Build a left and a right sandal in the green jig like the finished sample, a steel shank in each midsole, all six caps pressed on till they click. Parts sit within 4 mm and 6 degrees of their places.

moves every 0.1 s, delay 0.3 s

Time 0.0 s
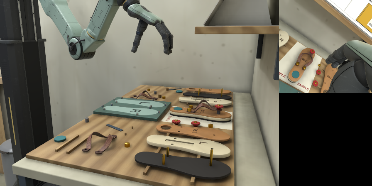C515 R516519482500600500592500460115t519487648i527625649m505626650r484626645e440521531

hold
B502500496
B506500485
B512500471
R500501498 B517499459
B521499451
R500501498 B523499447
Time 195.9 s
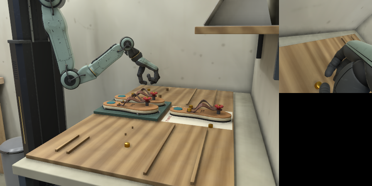C515 R518576584499600500598501518006t522538628i524575630m508552589r487548580e416562565

R500512500501501499500
R500514500
R500512500
R500509500
R500506500t500501500i500499500
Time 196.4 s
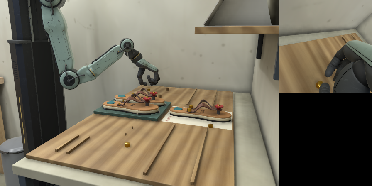C515 R518579584500600501599500517006t522538628i524575630m508552589r487548580e414563564

R500503500t500504500i500496500
R500501500
Rt500503500i500496500
Rt500503500i500495500
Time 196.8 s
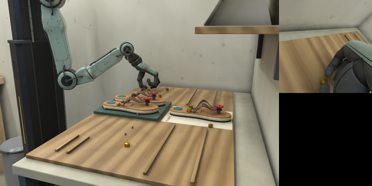C515 R518583584500600501599500517005t522539628i524574630m508552589r487548580e412563564

Rt500499500i500499500
Rt501501498i501497498m500500498r500500498
Rt501504497i501496497m500500496r500500496
hold
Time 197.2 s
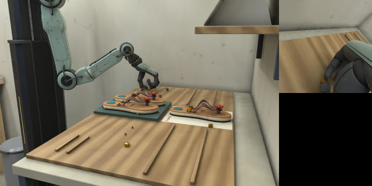C515 R518583584500600501599500517001t522541629i524571631m508552589r487548580e412563564

R500499500t500506498i500495498m500500496r500500496
R500493499i501495498m500500496r500500497
R499485497m500500496r500500497
R496477488i501494497m500500496r500501497
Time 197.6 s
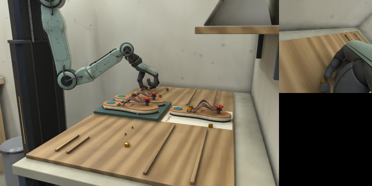C515 R518583584500600501599500517001t523541628i524570630m508552586r487548576e412563564

R493472478
R488474466t501506497m500500496r500501497
R485478458
R484483454m500501497r500501497
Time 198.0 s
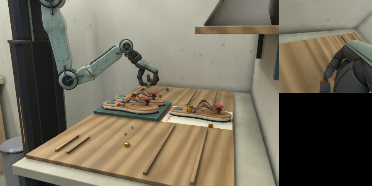C515 R517575580501600501599499517001t522541629i524570631m508552580r487549572e415563564

R484488452
R484492451
R483494451m500501499r500502499
R483495450
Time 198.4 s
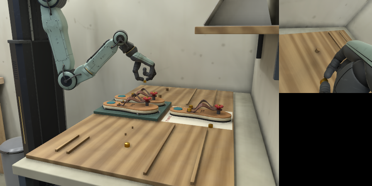C515 R510566559501600501599499517001t522541629i524570631m508553576r487550568e415563560

R483497450
R483500451
R483502451
R485504455
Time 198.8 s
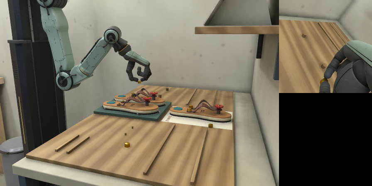C515 R503563537501600501599499517002t522541629i524570631m508554575r487552567e415562555

R487505461
R490507472
R494508483
R498506492
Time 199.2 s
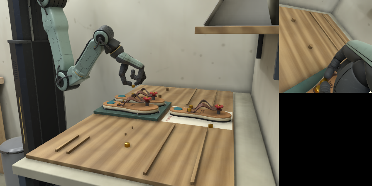C515 R496565517501600502599499517002t522541629i524570631m508554575r487552567e416562550

hold
R500500500
hold
R500501500499500500500
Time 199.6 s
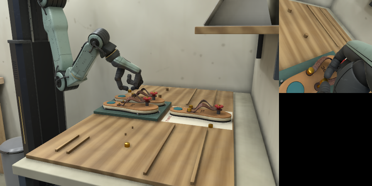C515 R495567512500600501599499517002t522541629i524570631m508554575r487552567e416562549

R500506501499500501500
R500511501499500501500
R500511500
R500508500
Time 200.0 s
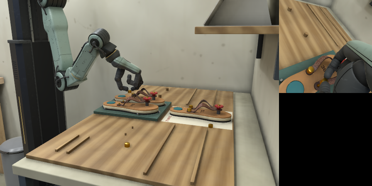C515 R495568512500600500599500517002t522541629i524570631m508554575r487552567e415562549

R500505500
R500503500
R500502500
hold
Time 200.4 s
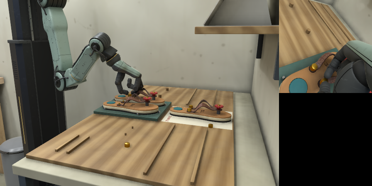C515 R495572512499600500599501517002t522541629i524570631m508554575r487552567e414562551

hold
hold
R500503500t501511495i502489495m500500502r500499502
R500506500t502518490i504483490
R499508500t502521488i504481488
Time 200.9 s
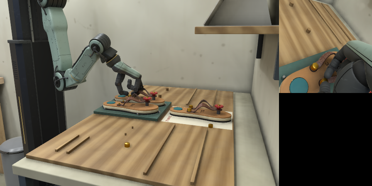C515 R495573512499600499599501517002t522541629i524570631m508554575r487552567e413562551

R499511500m500500499r500500499
R499514501
R499516501i504480489
hold
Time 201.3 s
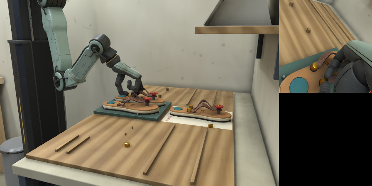C515 R495573512500600499599500517002t523541628i524570630m508554577r487551569e413562552

hold
hold
R499508500t501511496i502489496
R500503500t500501500i500499500
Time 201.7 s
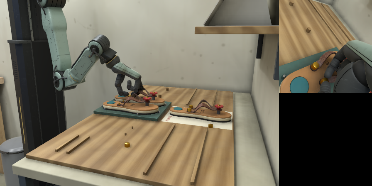C515 R495574512501600499599499517002t522541627i524571629m508554576r487551568e413562552

R500502500t500499500i500501500
hold
Rt500498500i500502500
Rt500499500
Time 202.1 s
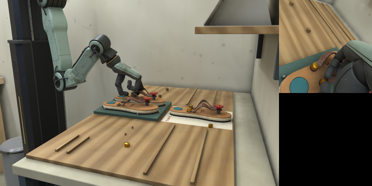C515 R495573512500600499599500517003t522540627i524570629m508554576r487551568e413562551

hold
R500499500
R500491500i500501500
R500482498t500501500i499500500
R500473490500503500500t500500501i499501500m500499505r500498504
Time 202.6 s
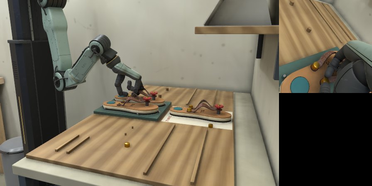C515 R495574512500600499599501517005t522539627i524572629m508554576r487551568e413562552

R500468479500507500500t500499501i500501501m500499507r500497507
R500474465500511500500i500502501m500500507r500497508
R500482452500514500500m500500507r500499507
R500489446500516501500m500500506r500500505
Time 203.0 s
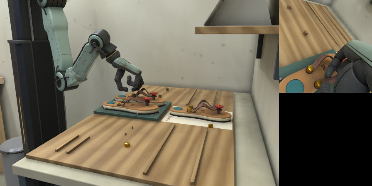C515 R495564509500600499599500513004t522540628i524573629m508553579r487550570e419561545

R500493446500517500500m500499505
R500496446500517500500
R499498445499517500500
R499500445499517500500
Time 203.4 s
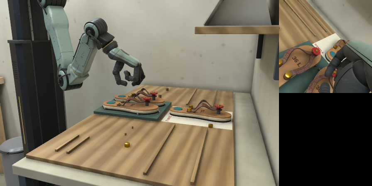C515 R495557487499600500600501491006t522539628i524575630m508553588r487548579e425556533

R500502445499517500500
R500504445498517500500
R500506445498517500500
R500509446499516500500
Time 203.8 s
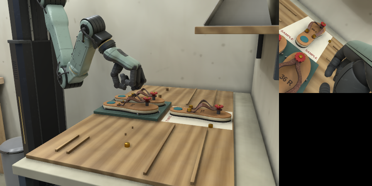C515 R495556460499600501593501463006t522538628i524575630m508552589r487548579e428551522

R500512446499516500500
R500516447498516500500
R500519450498516500500
R500524457498514500500
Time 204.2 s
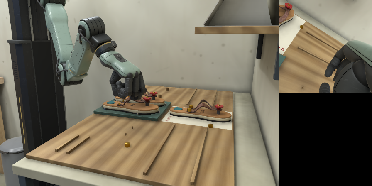C515 R495559439499600502582502443006t522538628i524575630m508552589r487548579e431545512

R500528466498511500500
R500526479498507500500
R501522491
R501513498498501500500
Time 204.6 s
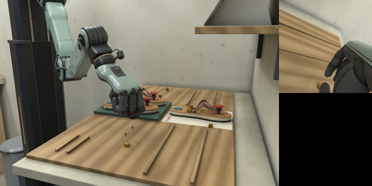C515 R495570416499600502566502425006t522538628i524575630m508552589r487548579e433540505

hold
hold
hold
hold
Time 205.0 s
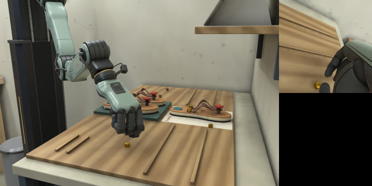C515 R495576413499600500564501423006t522538628i524575630m508552589r487548579e433540506

R500506500500500499500
R500512500500500498500
R500514500
R500512500
